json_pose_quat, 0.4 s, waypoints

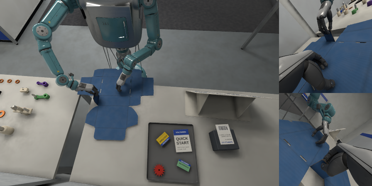R 543 -114 888, 9 21 -97, -3 98 21, 0, tips 16 45 120, 20 58 123, 4 59 123. L 446 58 838, -3 -12 -99, -91 41 -3, 47, tips 15 -15 124, 21 -78 125, 4 -77 125. Base. Camera 965 271 1791, -44 -7 -90, -7 100 -5
{"right": {"position": [0.543, -0.114, 0.888], "rotation": [0.047, -0.009, 0.993, 0.104], "gripper": 0.000, "thumb": [0.016, 0.045, 0.120], "index": [0.020, 0.058, 0.123], "middle": [0.004, 0.059, 0.123]}, "left": {"position": [0.446, 0.058, 0.838], "rotation": [0.044, 0.542, -0.838, 0.043], "gripper": 0.047, "thumb": [0.015, -0.015, 0.124], "index": [0.021, -0.078, 0.125], "middle": [0.004, -0.077, 0.125]}, "base": [0.000, 0.000, 0.000]}

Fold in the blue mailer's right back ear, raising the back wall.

{"right": {"position": [0.524, -0.109, 0.891], "rotation": [0.070, -0.025, 0.996, 0.057], "thumb": [0.018, 0.060, 0.114], "index": [0.020, 0.045, 0.119], "middle": [0.004, 0.054, 0.122]}, "left": {"position": [0.445, 0.058, 0.827], "rotation": [0.047, 0.541, -0.839, 0.041], "thumb": [0.015, -0.020, 0.124], "middle": [0.004, -0.087, 0.127]}}
